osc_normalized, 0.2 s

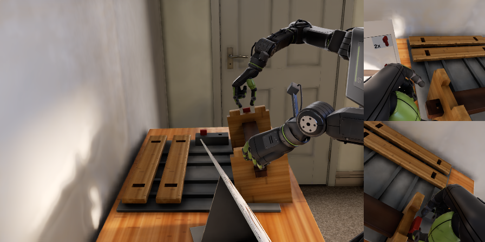R 426 -254 207, -13 18 -98, 99 -7 -14, 17, tips 15 24 124, 15 69 125, 7 43 74, -10 41 64, -21 39 58. L 448 185 194, -11 -67 -73, -99 1 14, 44, tips 15 -6 124, 15 -87 125, 6 -43 74, -10 -40 66, -21 -39 60. Base. Camera 625 1031 599, 4 -94 -33, -100 -2 -6

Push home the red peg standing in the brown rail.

[0.000, 0.000, 0.000, 0.000, 0.000, 0.000, 0.75, 0.000, 0.000, 0.000, 0.000, 0.000, 0.000, 0.000, 0.000, 0.000, 0.000, 0.000, 0.000, 0.000, 0.000, 0.000, 0.000, 0.000, 0.000, 0.000, 0.000, 0.000, 0.09, 0.000, 0.000, 0.000, 0.000, 0.000, 0.000, 0.000, 0.000, 0.000, 0.000, 0.000, 0.000, 0.000, 0.000, 0.000, 0.000, 0.000, 0.000]
